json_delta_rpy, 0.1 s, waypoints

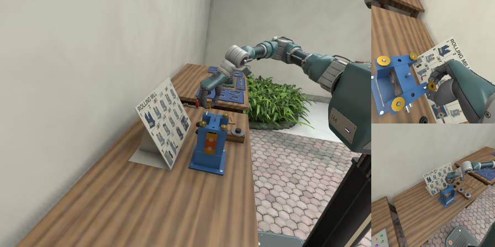R 507 -191 1008, 2 -4 -100, 86 51 -1, 18, tips 15 30 124, 24 63 125, 6 65 125, -10 42 56, -22 41 51. Base. Camera 533 618 1362, 7 -87 -49, -99 -12 8

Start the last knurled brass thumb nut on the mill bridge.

{"arm": {"position": {"x": -0.5, "y": 3.8, "z": -2.8}, "rotation": {"roll": 0.1, "pitch": 0.0, "yaw": 1.3}, "grip": 0.05, "thumb": {"thumb_x": 2.1, "thumb_y": 14.4, "thumb_z": -4.5}, "index": {"index_x": -1.0, "index_y": -6.3, "index_z": -1.8}, "middle": {"middle_x": -0.2, "middle_y": -7.6, "middle_z": -2.7}, "ring": {"ring_x": 0.4, "ring_y": -1.2, "ring_z": 0.9}, "little": {"little_x": 0.3, "little_y": 0.0, "little_z": -0.1}}, "base": {"forward": -0.1, "left": -0.1, "turn_left": 0.0}}
